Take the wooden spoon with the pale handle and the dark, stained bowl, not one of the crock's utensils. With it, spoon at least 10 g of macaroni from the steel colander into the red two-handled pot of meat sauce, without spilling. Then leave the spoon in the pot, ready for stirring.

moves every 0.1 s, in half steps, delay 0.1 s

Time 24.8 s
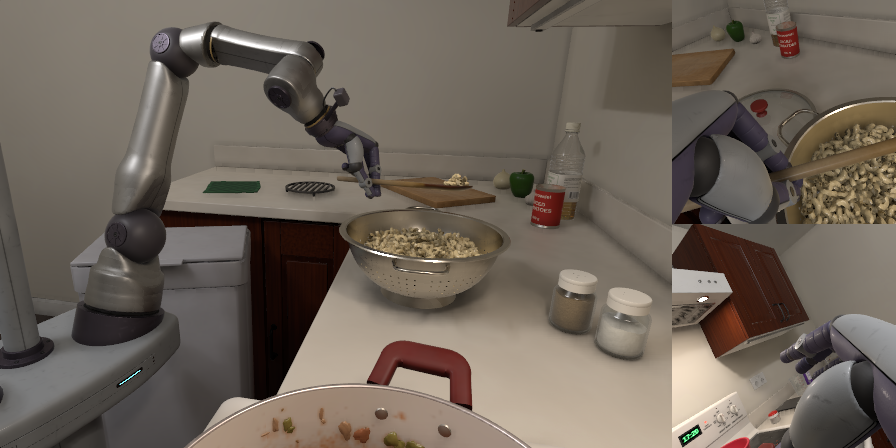C517 R412508337592522467479454414106t516488636i528615637m506616638r482616634 L518547463532591475436501423000t516454636i523445638m506448635r489472571

L491490523508504505500i499516493
L488482537514506510500
L486478548520508514500
L483470558523512517500i499518492
L483468562527514520500t505474488m500508495
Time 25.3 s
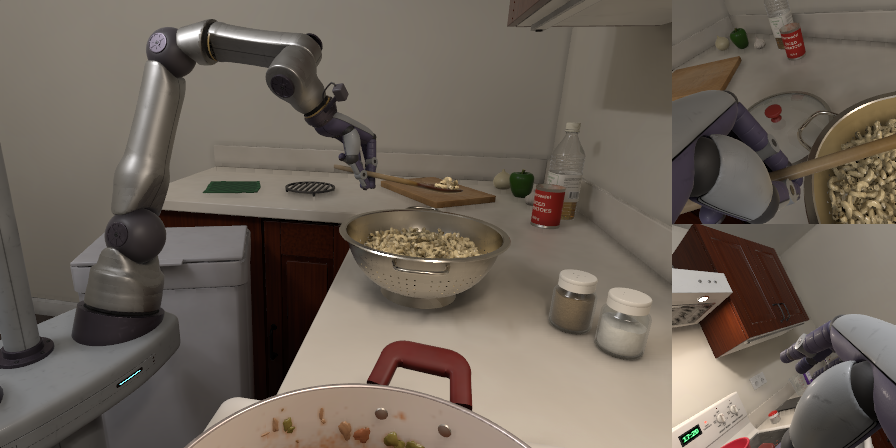C517 R412508337592522467479454414106t516488636i528615637m505616638r482616634 L515543471524596484433504426000t516453636i523444638m505448635r489472571

L485468561529514521500
L488470554529512519500i498519492
L491472548529512519500
L493478539529512521500
L497484531531510520500
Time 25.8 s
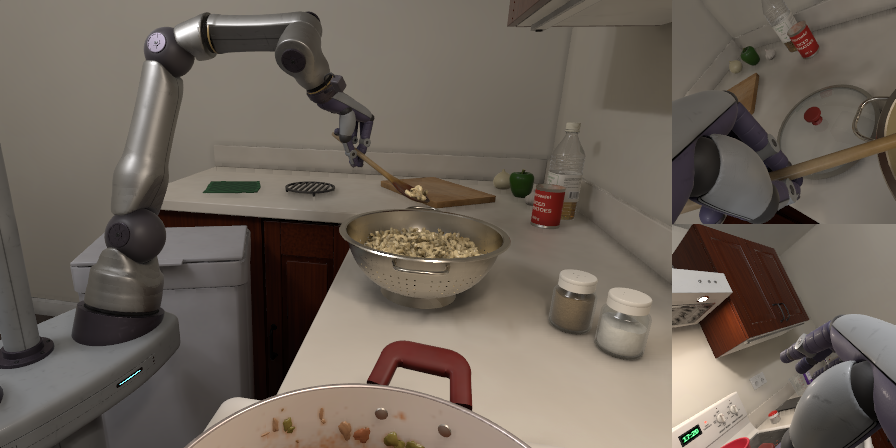C517 R412508337592522467479454414106t516488636i528615637m505616638r482616634 L510535488505600508423509437000t516453636i523445638m506448635r489472571

L500492517531506518500
L503502503531502518500
L508512488527502515500
L511522479521502511500
L513530473514500508500
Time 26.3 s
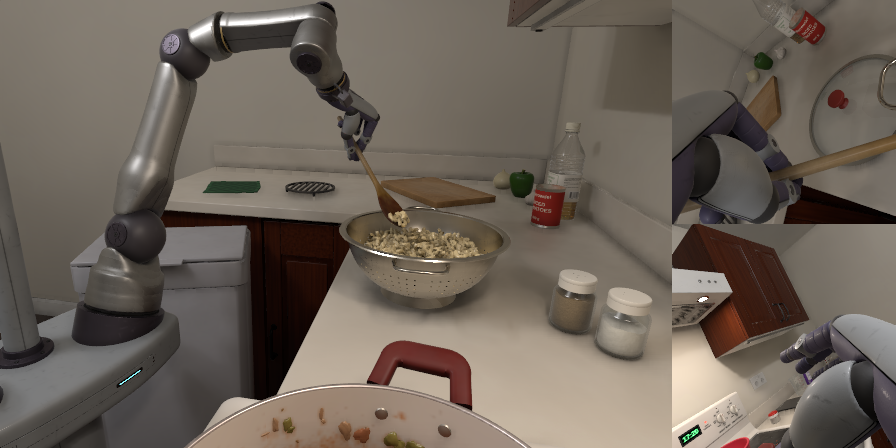C517 R412508337592522466479454414106t516488636i528615637m506616638r482616634 L510534492489593535418511444000t516453636i523445638m505448635r489472571

L515534471
L516536468
L518532469497500497500
L520528467494500496500
L517524466495500498500
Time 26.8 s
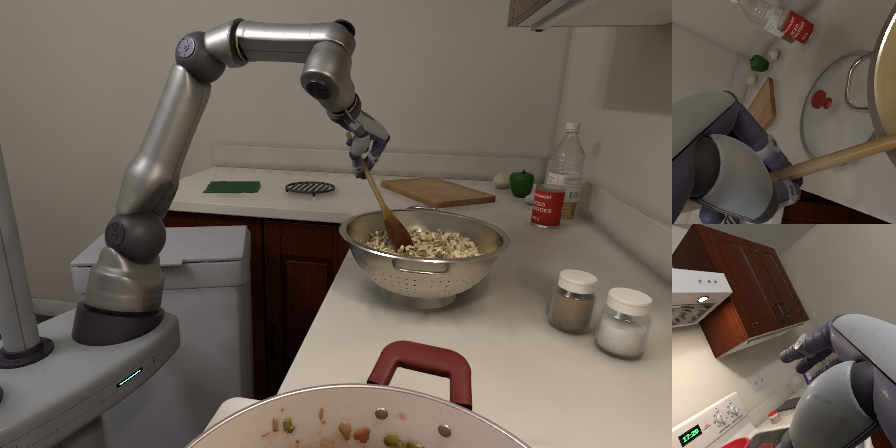C517 R412508337592522467479454414106t516488636i528615637m506616638r482616634 L514542485486591540418512445000t516453636i523445638m505448635r489472571

L519522465493500498500
L519518465492500497500
L519516465492500495500
L520514467492500497500
L518514468492500497500
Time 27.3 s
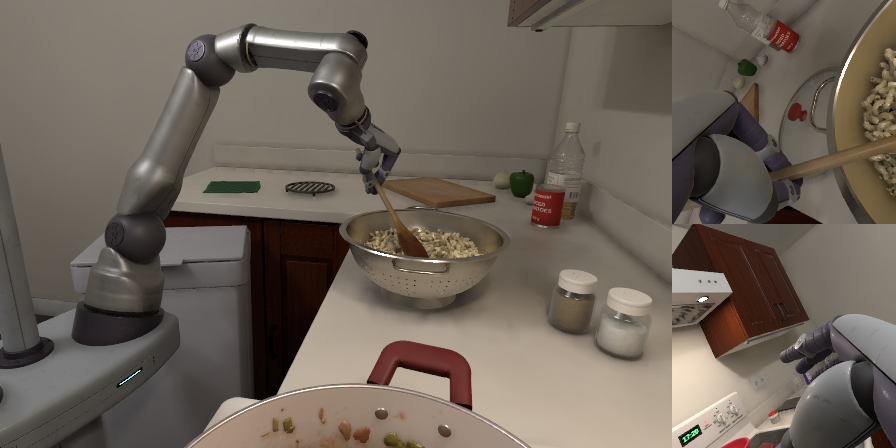C517 R412508337592522467479454414106t516488636i528615637m506616638r482616634 L519548475489593534418511444000t516453636i523445638m505448635r489472571

L518516468492500495500
L516516470492500495500
L515516473492500495500
L512516476489500493500
L511516479486500492500
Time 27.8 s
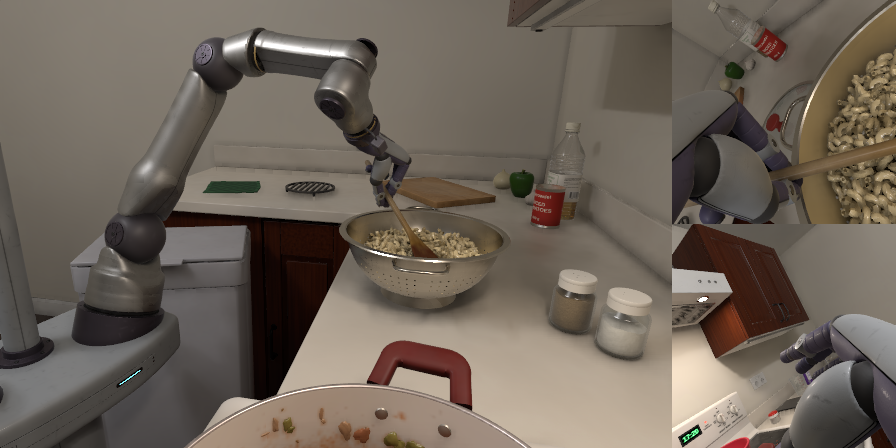C517 R412508337592522467479454414106t516488636i528615637m505616638r482616634 L524552466493596527418510443000t516453636i523445638m505448635r489472571

L509518484484500491500
L508520486483500489500
L505522490481500488500
L503524492477500490500
L502520495477500490500
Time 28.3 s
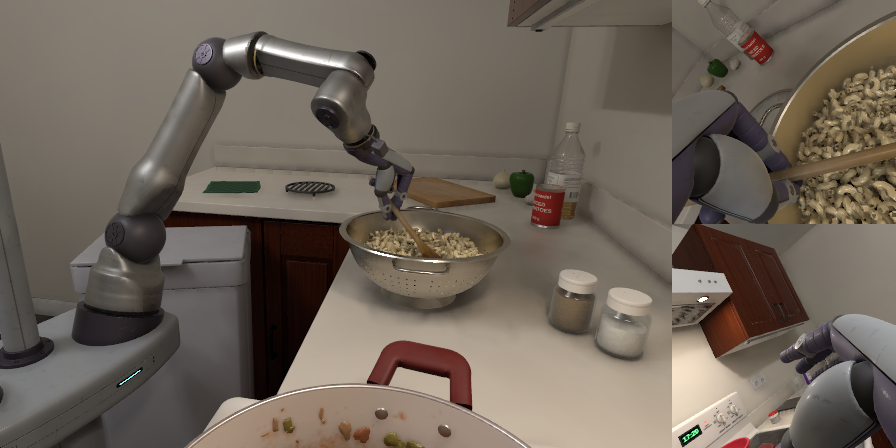C517 R412508337592522467479454414106t516488636i528615637m506616638r482616634 L527558461502599512419509442000t516453636i523445638m505448635r489472571

L503512492481500488500
L503504492483500489500t505473487
L505498492486500492500
L504496494486498492500
L501496497486498492500
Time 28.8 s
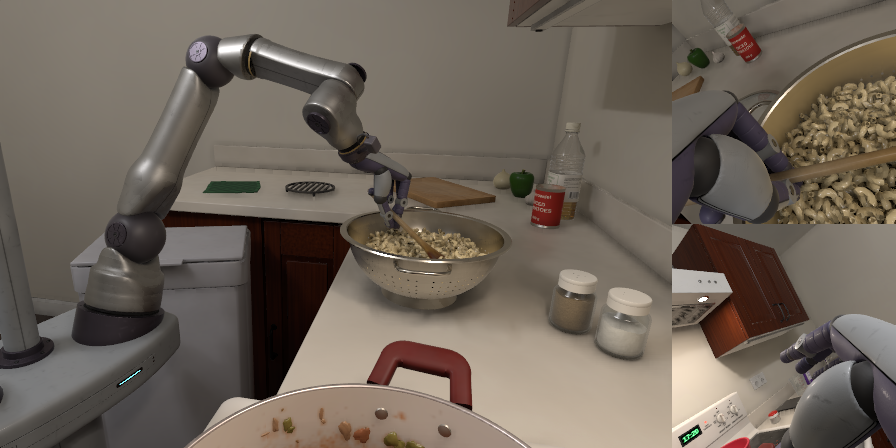C517 R412508337592522467479454414106t516488636i528615637m505616638r482616634 L528561459511599495420506441000t516453636i523445638m506448635r489472571

L500494500486500492500
L501492502485500493500
L500488504485500493500
L496486506486500492500
L495482508488500492500
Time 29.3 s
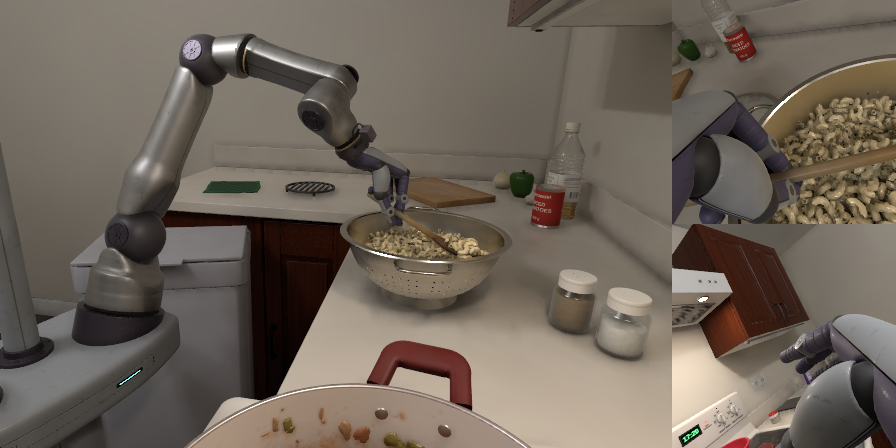C517 R412508337592522467479454414106t516488636i528615637m506616638r482616634 L528559458517597482420503440000t516453636i523445638m505448635r489472570

L495476510489500493500
L494476513489500493500
L492472514489500493500
L492472514490500495500
L493476511492500497500
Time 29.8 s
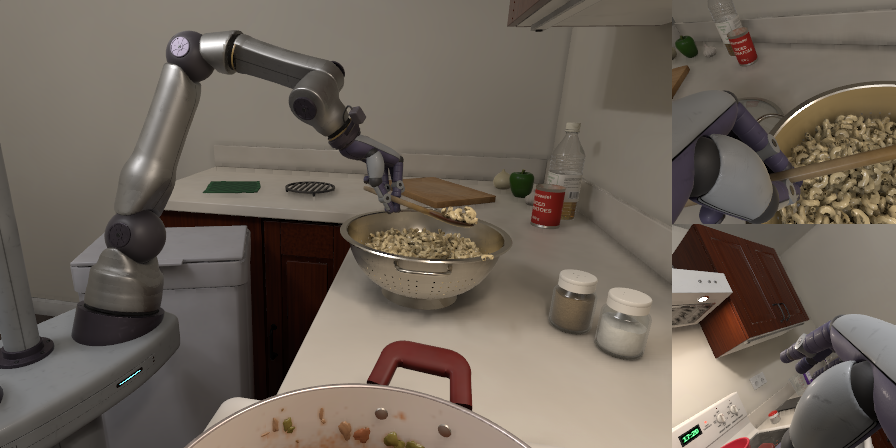C517 R412508337592522467479454414106t516488636i528615637m506616638r482616634 L527553461523593472420502440000t516453636i523445638m506448635r489472570

L495484510495500498500
L498490505495500498500
L499494503
hold
hold
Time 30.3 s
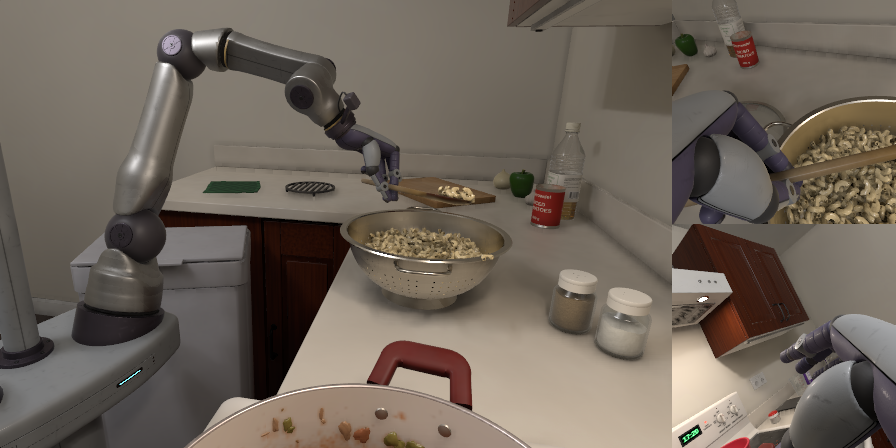C517 R412508337592522467479454414106t516488636i528615637m506616638r482616634 L526548462525591468420501440000t516453636i523445638m505448635r489472571

hold
hold
L500498500501500497500
L500496500502500495500
L498492501503498490500
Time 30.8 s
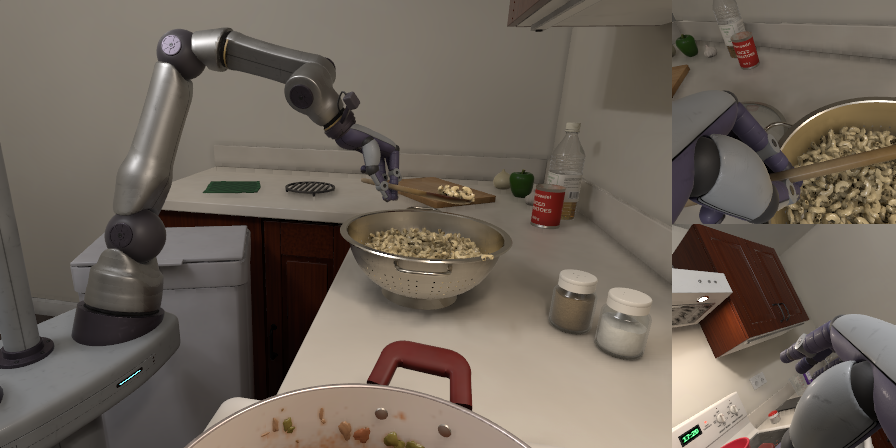C517 R412508337592522467479454414106t516488636i528615637m506616638r482616634 L526548463526591468420502440000t516453636i523445638m505448635r489472571

L496490501504498488500
L496486501505498485500
L498484501504498483500
L498484501504498483500
L496488501505498485500
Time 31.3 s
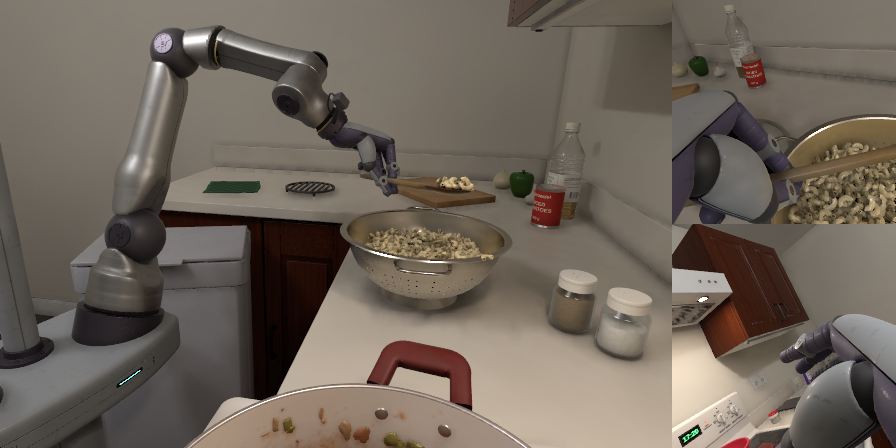C517 R412508337592522467479454414106t516488636i528615637m505616638r482616634 L526545463538588472422514439000t516453636i523445638m505448635r489472571

L498492501503498490500t506473487
L501494502502498493500
L500498500
hold
hold
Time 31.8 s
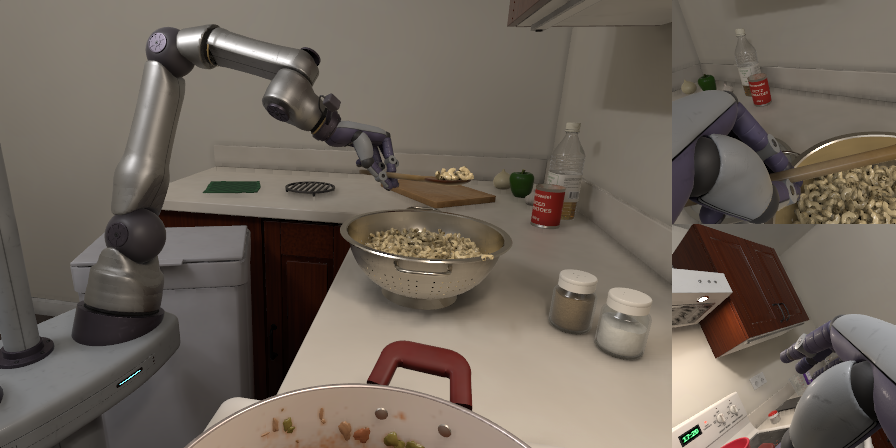C517 R412508337592522467479454414106t516488636i528615637m505616638r482616634 L526543463546585475425522438000t516453636i523445638m505449635r489472571

hold
hold
hold
L499500496
L496498489
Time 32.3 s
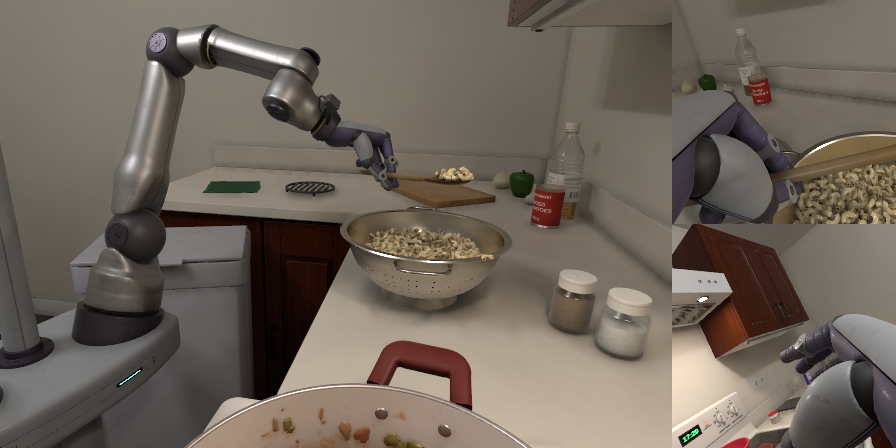C517 R412508337592522467479454414106t516488636i528615637m506616638r482616634 L526543463546585475425522438000t516453636i523445638m505449635r489472571

L490498478498502501500
L485498467
L483496455501502502500
L480496441501504502500
L475496428499504503500
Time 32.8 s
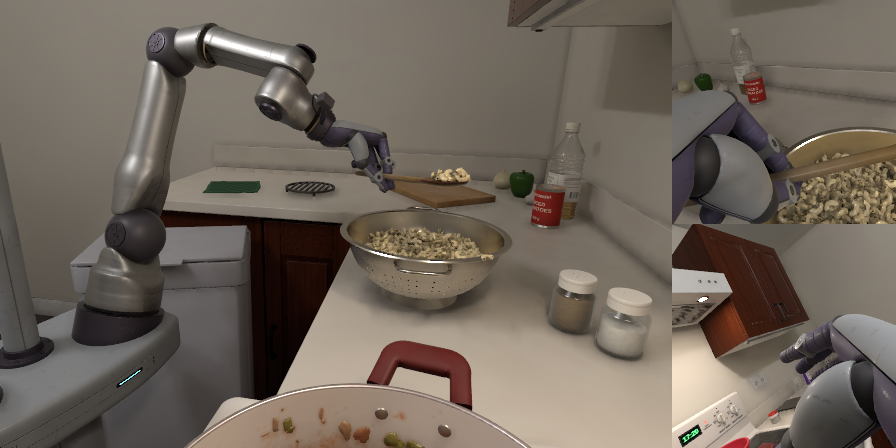C517 R412508337592522466479454414106t516488636i528615637m506616638r482616634 L523542456545586474424521439000t516453636i523445638m506449635r489472571

L473498423499504503500
L474498414499506503500
L476498415499508503500
L477500412498510501500
L478500414500510500500
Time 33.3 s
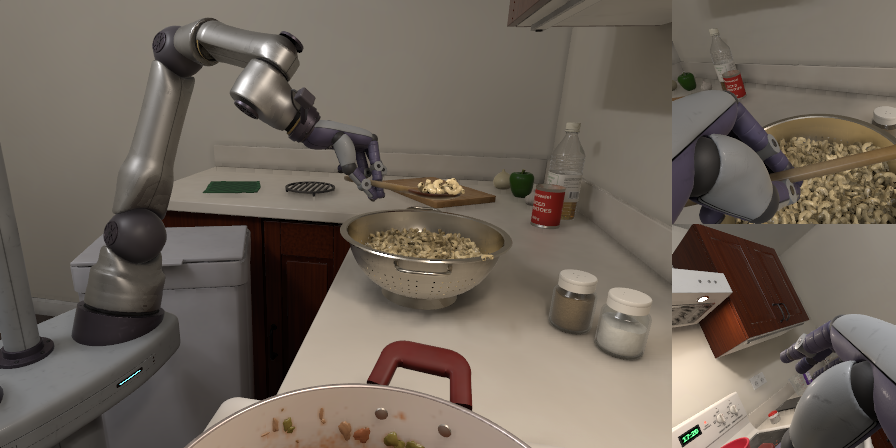C517 R412508337592522466479454414106t516488636i528615637m506616638r482616634 L516541434542586472421520442000t516453636i523445638m506449635r489472571

L479500412500510500500
L481500411498510501500
L482500413498510501500
L483500410501510502500
L483500410500510500500
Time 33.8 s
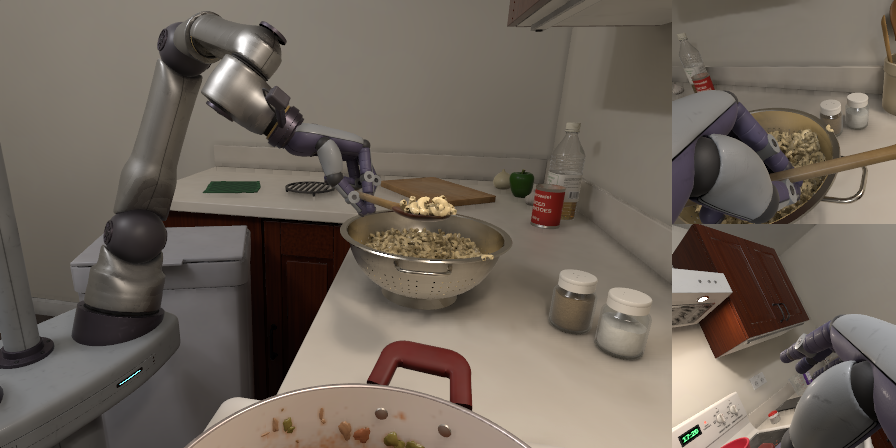C517 R412508337592522466479454414106t516488636i528615637m506616638r482616634 L510541410539586468416519450000t516453636i523445638m506449635r489472571

L484502412498510501500
L483502415498510501500
L483502415500510500500
L482502413500510500500
L483506415500510500500
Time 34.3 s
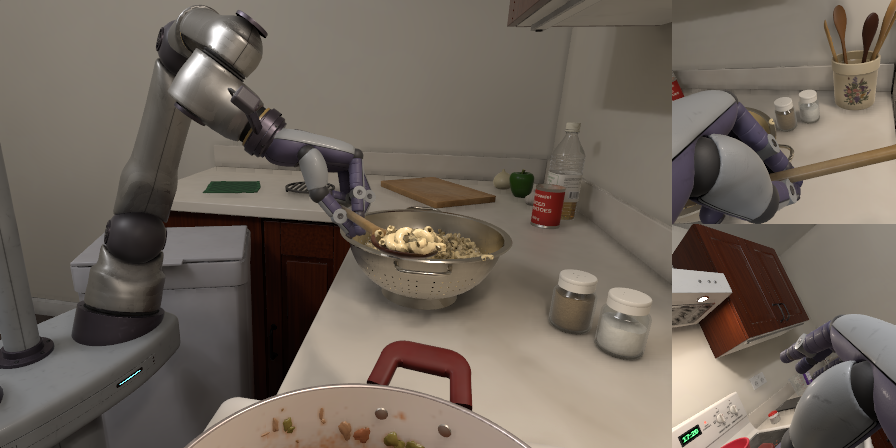C517 R412508337592522466479454414106t516488636i528615637m505616638r482616634 L505542385535587465411519458000t516453636i523445638m505449635r489472571

L481506417500510500500
L481506417498510501500
L482508419498508501500
L484510425499508498500
L483510432499508498500
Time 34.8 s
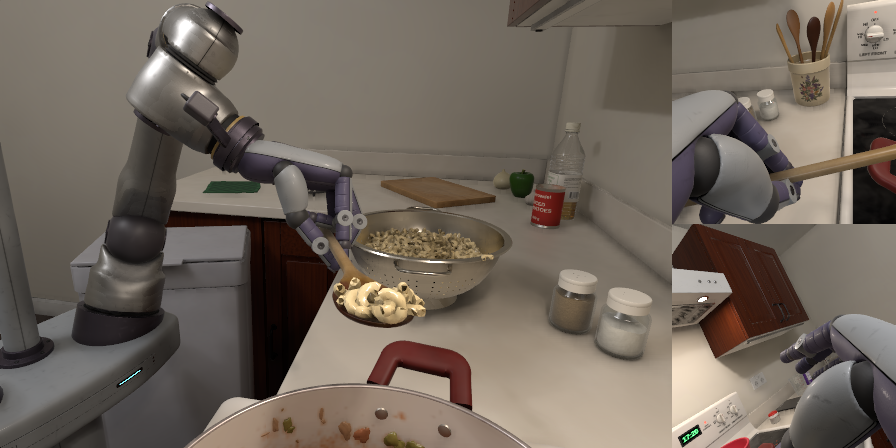C517 R412508337592522466479454414106t516488636i528615637m505616638r482616634 L500543362532587463408519465000t516453636i523445638m506449635r489472571

L484508442498506501500
L489508455498506501500
L494506466
L495502476
L497502486500502500500
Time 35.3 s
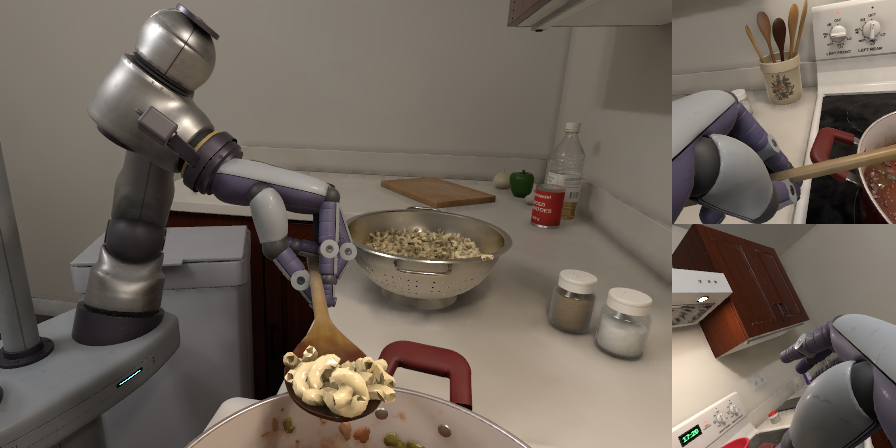C517 R412508337592522466479454414106t516488636i528615637m505616638r482616634 L496546347530587461406519471000t516453636i523445638m506449635r489472571

L498500494
L499500498
hold
hold
hold
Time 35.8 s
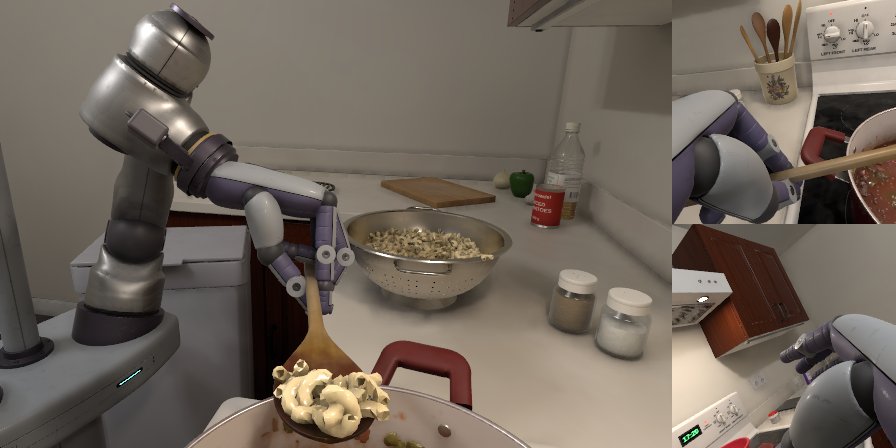C517 R412508337592522467479454414106t516488636i528615637m506616638r482616634 L496546345529587461406519472000t516453636i523445638m506449635r489472571

hold
hold
hold
L500498500501500497500
L503498501505500496500
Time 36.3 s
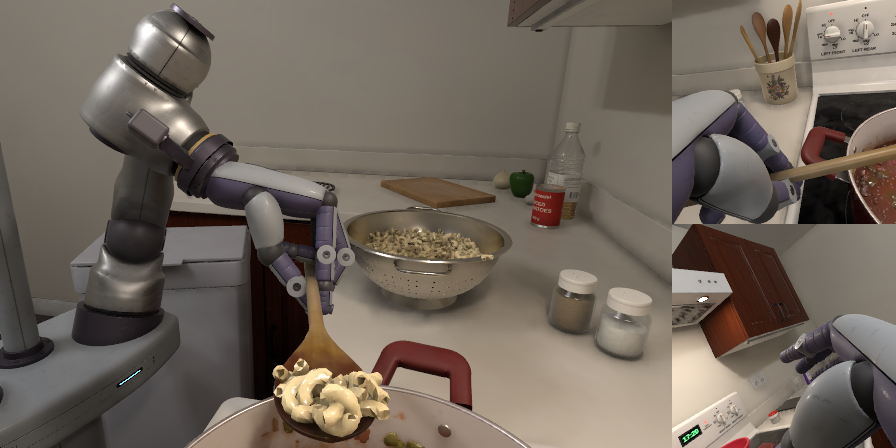C517 R412508337592522467479454414106t516488636i528615637m505616638r482616634 L496546345529587461406519471000t516453636i523445638m505449635r489472571

L505498502512502493500
L506498504520502490500
L505498502525502486500
L506496500528502483500
L505494496528504483500
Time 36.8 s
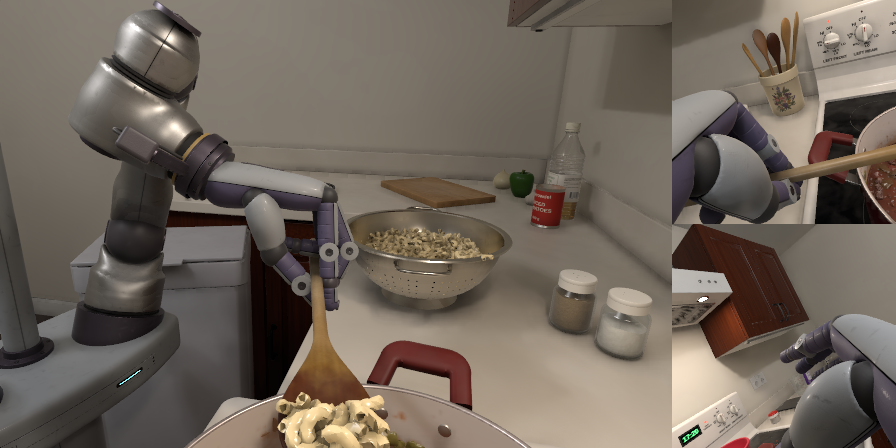C517 R412508337592522467479454414106t516488636i528615637m506616638r482616634 L497545347536589473408530476000t516453636i523445638m505449635r489472571

L506494493530504482500
L505492492529506480500
L503488490527506481500
L503486490524506480500
L504484488524510480500i499518492
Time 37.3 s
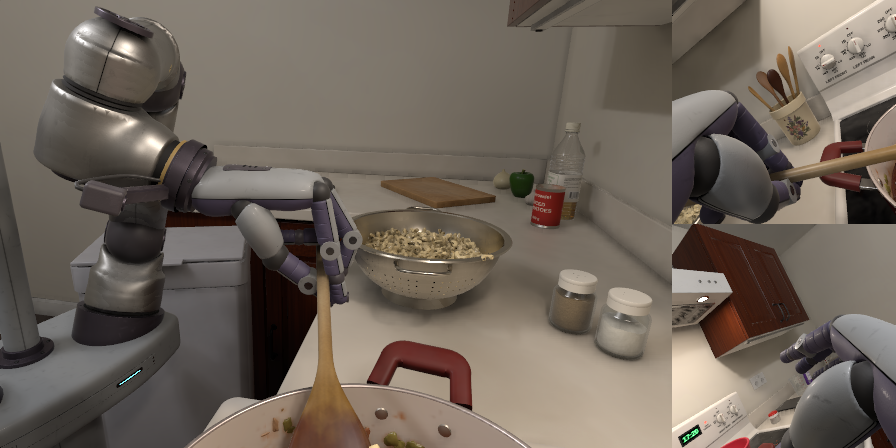C517 R412508337592522466479454414106t516488636i528615637m505616638r482616634 L499543346550586496414550491000t516453636i523445638m506449635r489472571

L502482489524510480500
L501482487524510480500
L501482485523510481500
L498484484523510481500
L495488482520508486500
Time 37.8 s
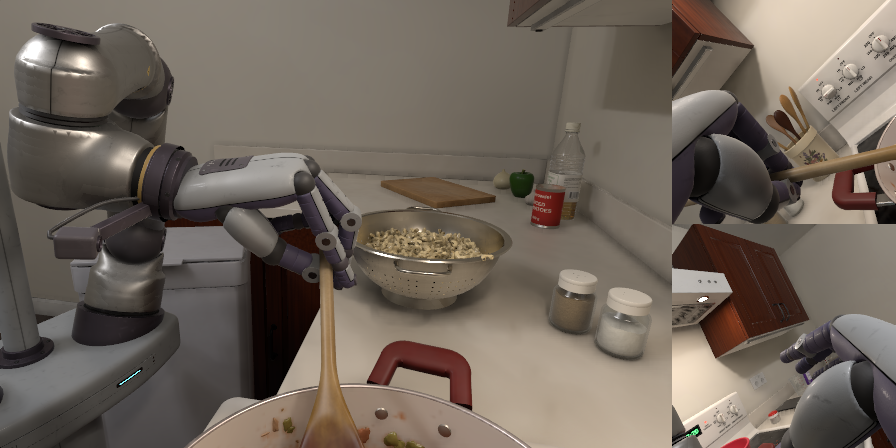C517 R412508337592522467479454414106t516488636i528615637m505616638r482616634 L500538343566575510425565512000t516453636i523445638m505449635r489472571

L495494482520504490500
L497500486516500498500
L495508487512496504500
L496514489509494507500
L496522489508494510500
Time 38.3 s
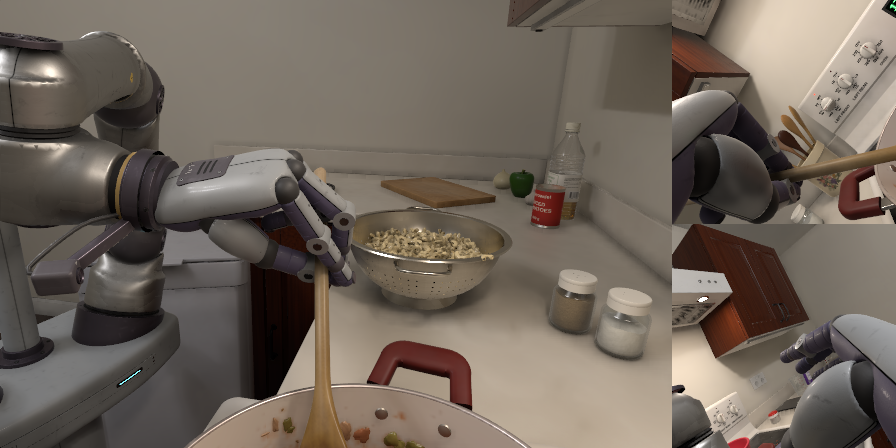C517 R412508337592522466479454414106t516488636i528615637m506616638r482616634 L500536339570568520429566525000t516453636i523445638m506449635r489472571

L496524491504492509500
L496530489502490510500
L494534489502490512500
L495532491502490510500
L495528493501492508500
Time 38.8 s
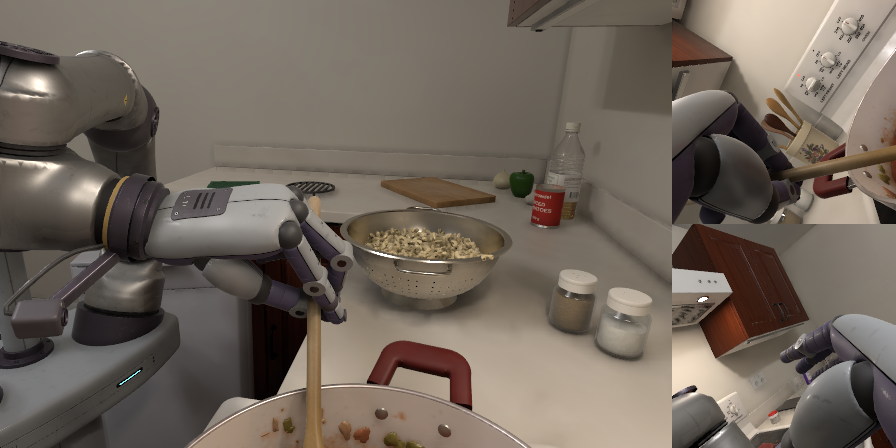C517 R412508337592522466479454414106t516488636i528615637m505616638r482616634 L498544337561574529421557522000t516453636i523445638m505449635r489472571

L497524493501494508500
L498514494500494504500t505473487
L499508496499496503500
L500504500
hold
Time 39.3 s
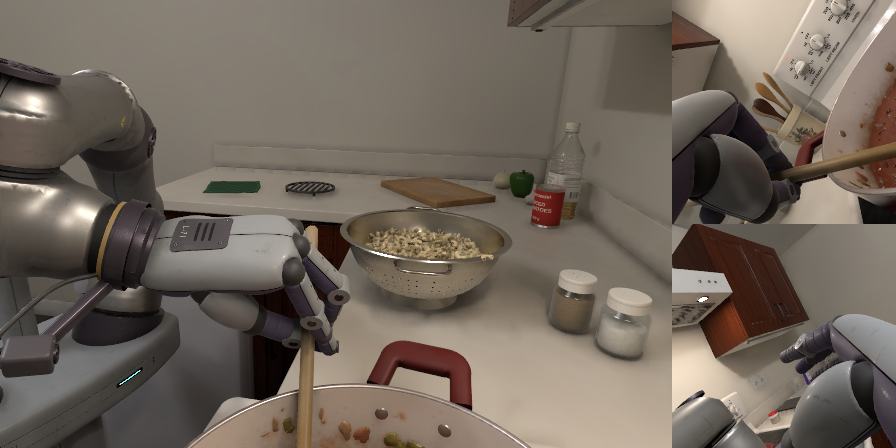C517 R412508337592522467479454414106t516488636i528615637m506616638r482616634 L497549335555577532417552517000t516453636i523445638m505449635r489472571

L500500500
hold
hold
Lt505475489i499516493m500507496
Lt502489496i499507497m500503498
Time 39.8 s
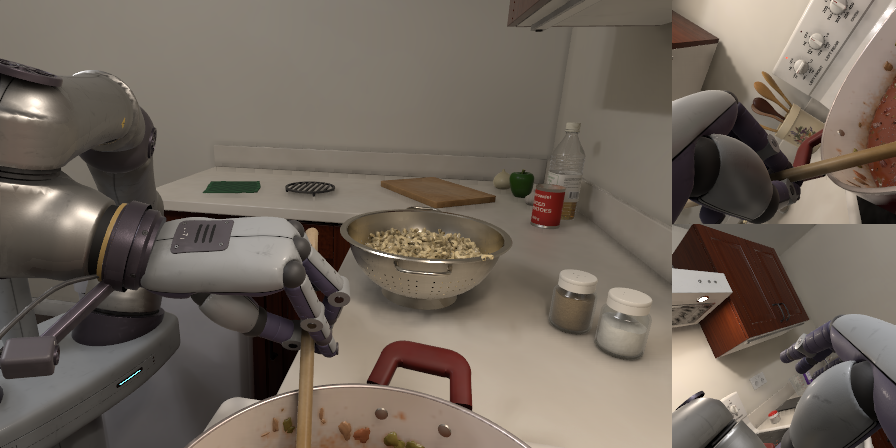C517 R412508337592522467479454414106t516488636i528615637m506616638r482616634 L497550335555577532416552517000t516453636i523445638m506449635r489472571

Lt500501500i500499500m500499500
hold
Lt500502500i500499500m500498500
Lt500502500i500499500m500498500
Lt499504500i500496500m500496500
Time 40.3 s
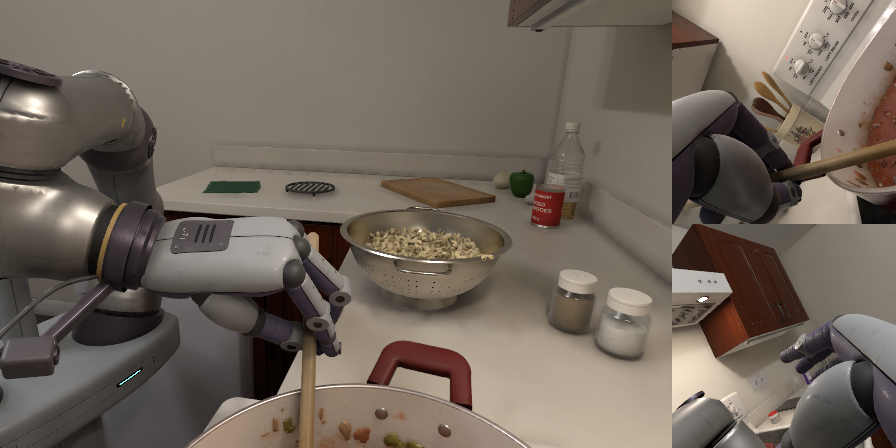C517 R412508337592522467479454414106t516488636i528615637m505616638r482616634 L497550335555577532416552517000t517455636i523442639m505447635r489472571

Lt499510501i501490500m500488502r500500508
Lt499516501i501490499m500485502r500499510
Lt500519501i502479501m500483502r500498510
Li501487499m500485501r500498510
Lt500506500m500490501
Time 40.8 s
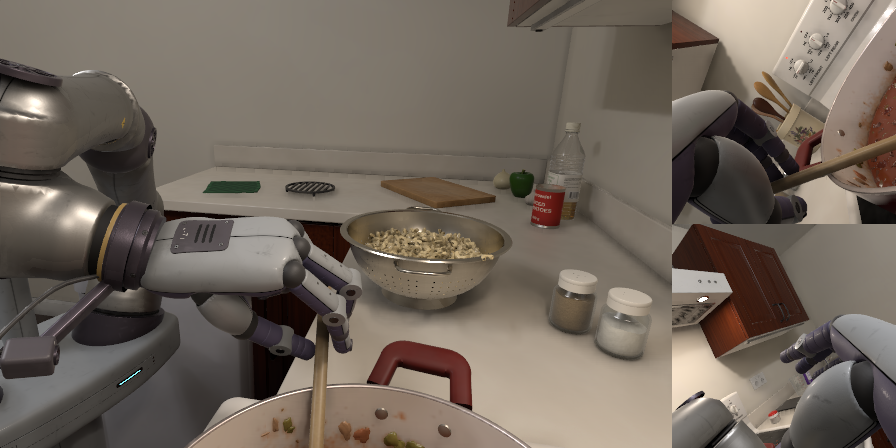C517 R412508337592522467479454414106t516488636i528615637m505616638r482616634 L497550335555577532416552517024t516470637i524428639m506431637r489471580

Lr500499505
Lm500498500
hold
Lr500500501
hold
